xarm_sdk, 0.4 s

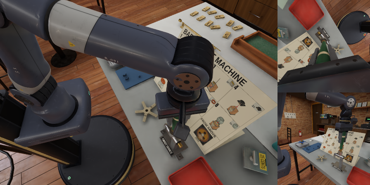R 498 -238 233, 0 1 -100, -99 10 0, 31. Base. Camera 400 -405 646, 3 57 -82, 97 -20 -11
arm.set_servo_cartesian([498.3, -238.2, 233.0, 179.8, 0.5, -95.8])
arm.set_gripper_position(242)
base.move(0.0, 0.0, 0.0)

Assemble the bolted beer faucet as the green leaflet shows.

arm.set_servo_cartesian([498.5, -237.6, 230.5, 179.4, 0.6, -147.6])
arm.set_gripper_position(0)
base.move(0.2, -0.1, 0.0)
